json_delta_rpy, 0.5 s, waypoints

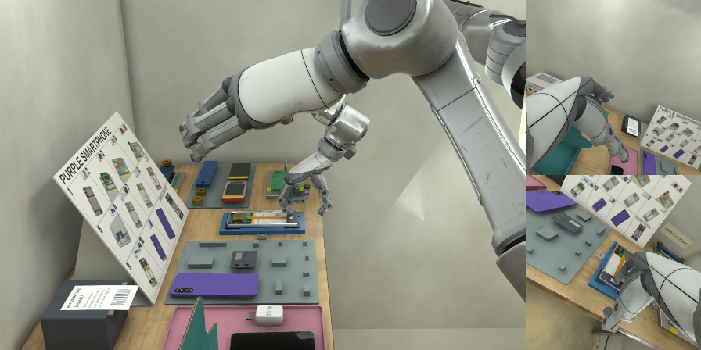R 494 -359 29, -3 7 -100, 100 -6 -3, 35, tips 13 14 126, 16 83 126, 7 47 80, -11 43 71. L 610 266 442, 33 -71 -62, -89 -45 5, 104, tips 9 10 133, 25 -112 135, 7 -113 135, -11 -113 131. Base. Camera 580 985 653, 1 -93 -36, -100 1 -4

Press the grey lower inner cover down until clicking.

{"right": {"position": {"x": -3.6, "y": 0.6, "z": 7.3}, "rotation": {"roll": 0.0, "pitch": 2.6, "yaw": 0.3}, "grip": 0.39, "thumb": {"thumb_x": -0.1, "thumb_y": 0.3, "thumb_z": 0.1}, "index": {"index_x": 0.7, "index_y": 12.6, "index_z": 4.6}, "middle": {"middle_x": 0.0, "middle_y": -0.5, "middle_z": -0.7}, "ring": {"ring_x": 0.0, "ring_y": 0.0, "ring_z": 0.1}}, "left": {"position": {"x": 2.7, "y": -1.8, "z": -0.5}, "rotation": {"roll": 0.0, "pitch": 0.1, "yaw": 0.0}}, "base": {"forward": -0.1, "left": 0.1, "turn_left": 0.0}}
